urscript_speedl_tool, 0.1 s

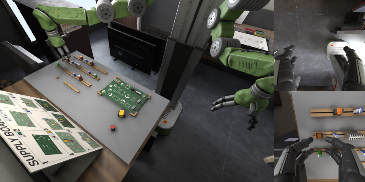R -459 515 712, 0 100 0, 82 0 -57, 31, tips 19 -23 147, 18 24 146, -18 23 147, -18 -24 146. L 437 461 274, 0 100 0, -82 0 57, 126, tips 18 74 147, 18 -74 147, -18 -74 147, -18 74 147. Base. Camera 579, 4 76 65, 100 -5 0

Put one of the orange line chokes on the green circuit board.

speedl(in_tool([0.004, 0.004, 0.051, 0.00, 0.00, 0.00]), a=5) # right
rq_move(191) # right
set_thumb([0.000, 0.000, 0.000]) # right
set_index([0.000, 0.000, 0.000]) # right
set_middle([0.000, 0.000, 0.000]) # right
set_ring([0.000, 0.000, 0.000]) # right
speedl(in_tool([0.000, 0.000, 0.000, 0.00, 0.00, 0.00]), a=5) # left
rq_move(0) # left
set_thumb([0.000, 0.000, 0.000]) # left
set_index([0.000, 0.000, 0.000]) # left
set_middle([0.000, 0.000, 0.000]) # left
set_ring([0.000, 0.000, 0.000]) # left
set_base([0.000, 0.000, 0.00])
